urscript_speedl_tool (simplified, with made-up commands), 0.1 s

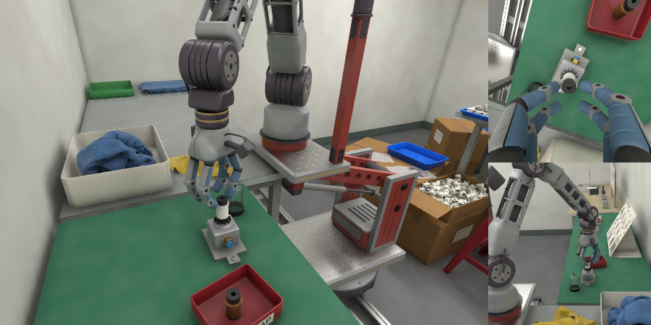R -55 314 480, 0 100 1, -63 0 -77, 29, tips 18 -22 147, 18 22 147, -18 22 147, -18 -22 147. Camera 433, 1 45 89, 100 -1 0

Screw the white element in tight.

speedl(in_tool([0.001, 0.038, 0.003, 0.00, 0.00, -2.26]), a=5)
rq_move(197)
set_thumb([0.000, 0.000, 0.000])
set_index([0.000, 0.000, 0.000])
set_middle([0.000, 0.000, 0.000])
set_ring([0.000, 0.000, 0.000])
